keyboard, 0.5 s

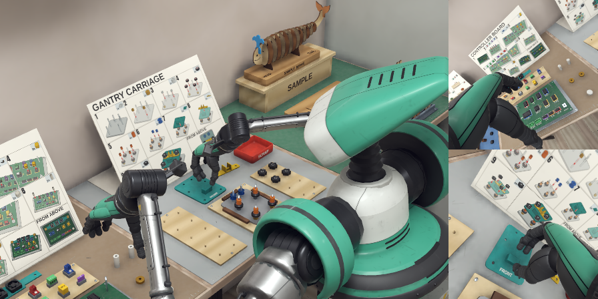R -62 1174 1711, 0 100 0, -76 0 65, 25, tips 15 27 125, 24 67 125, 6 67 125, -10 40 66, -22 39 59. L -216 949 1169, 0 100 0, 73 0 -68, 96, tips 15 12 123, 21 -106 124, 4 -106 125, -13 -107 122, -28 -104 102. Base. Camera 2065, -1 53 85, 100 1 0

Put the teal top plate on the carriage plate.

R> f26
